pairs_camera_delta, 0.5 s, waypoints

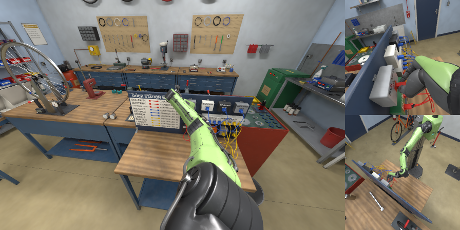R 130 -53 859, 18 21 96, 91 34 -24, 0, tips 12 37 123, 16 59 125, 6 45 63, -10 43 56. Base. Head -60 36. Camera 792, 0 -82 -58

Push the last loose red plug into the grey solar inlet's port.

position x=+0 y=-1 z=+3 rotation rx=+0.2 ry=-0.2 rz=+0.0 grip=-1 thumb thumb_x=+7 thumb_y=+29 thumb_z=-14 index index_x=+7 index_y=-32 index_z=-17 middle middle_x=+1 middle_y=-1 middle_z=+0 ring ring_x=+0 ring_y=+0 ring_z=-1 | base forward=+0 left=+0 turn_left=+0.1
